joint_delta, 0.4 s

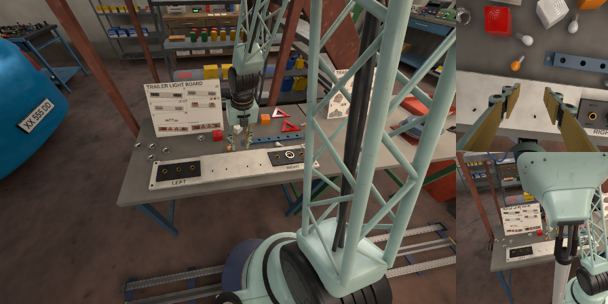R joints -7 25 132 -5 23 12, 569 58 95, 0 -3 -100, 0 -100 3, 58. Torso joints 111. Base. Camera 56 199 675, 63 -10 -77, -15 -99 0

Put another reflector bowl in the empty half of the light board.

R403529445542523557500
